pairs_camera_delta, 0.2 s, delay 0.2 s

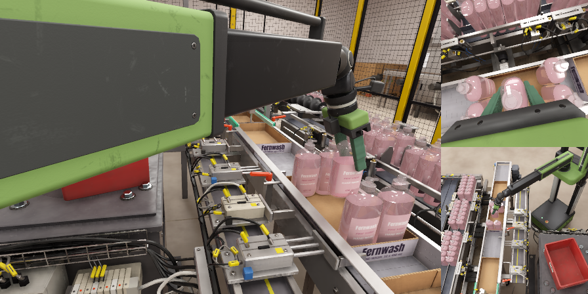R 336 34 663, 36 84 40, 20 35 -92, 48. Camera 425, 3 -93 -36

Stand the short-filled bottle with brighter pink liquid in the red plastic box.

position x=+1 y=-45 z=-18 rotation rx=+0.0 ry=+0.0 rz=+0.0 grip=-6
